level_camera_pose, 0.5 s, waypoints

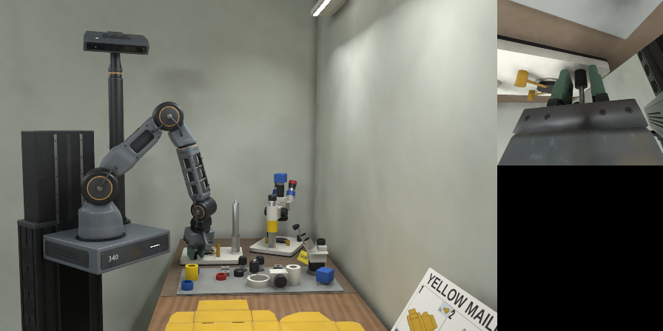R -190 462 1596, -19 94 29, -83 0 -56, 30. Base. Camera 1306, 0 9 100, 100 -1 0
R453616649481594529417500444030 B500500500

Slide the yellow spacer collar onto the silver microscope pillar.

R457592639481593531415500447030
